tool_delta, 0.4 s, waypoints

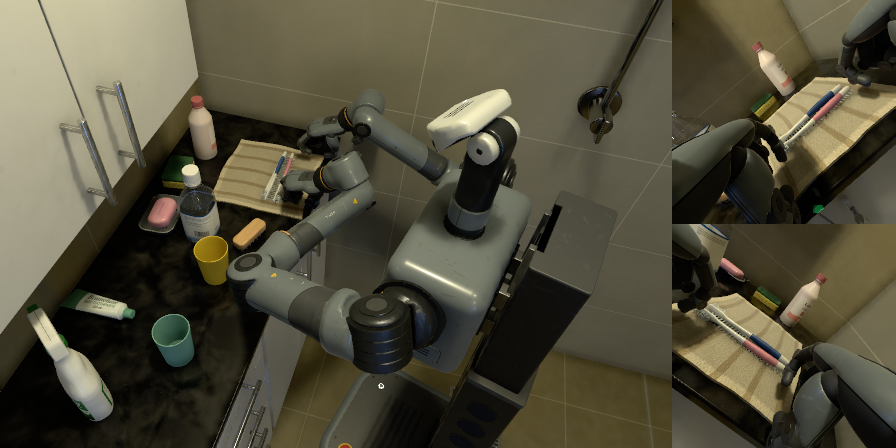R -6 1011 1124, -14 99 2, -96 -14 24, 19, tips 17 21 108, 26 68 108, 6 44 75, -13 41 66. L -49 1010 946, -12 99 7, 92 14 -36, 17, tips 18 -23 108, 26 -69 108, 6 -44 75, -13 -40 66. Base. Camera 1893, 4 76 65, 100 -5 0

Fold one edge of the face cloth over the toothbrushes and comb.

R500497510502500499497t500503499i500501501m500500501r500499500 L499502510498500501501t500500500i500499500m500500500r500500500 B500500500
